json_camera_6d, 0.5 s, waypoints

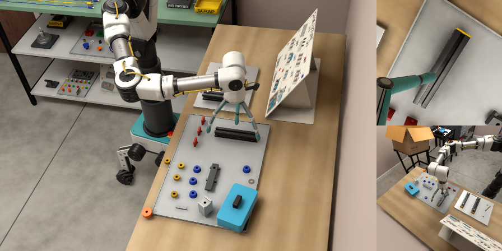R 183 -4 1770, 10 68 72, -27 72 -64, 141, tips 0 -12 202, 95 55 194, -95 55 194. Base. Camera 1375, -9 -68 -72
{"arm": {"position": [0.183, -0.004, 1.770], "rotation": [0.959, 0.130, -0.250, -0.265, 0.719, -0.643], "gripper": 0.141, "thumb": [0.000, -0.012, 0.202], "index": [0.095, 0.055, 0.194], "middle": [-0.095, 0.055, 0.194]}, "base": [0.000, 0.000, 0.000]}

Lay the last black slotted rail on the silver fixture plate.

{"arm": {"position": [0.188, -0.005, 1.791], "rotation": [0.962, 0.128, -0.243, -0.270, 0.603, -0.751], "gripper": 0.148, "thumb": [0.000, 0.025, 0.185], "index": [0.095, 0.055, 0.194], "middle": [-0.095, 0.055, 0.194]}, "base": [0.000, 0.000, 0.000]}
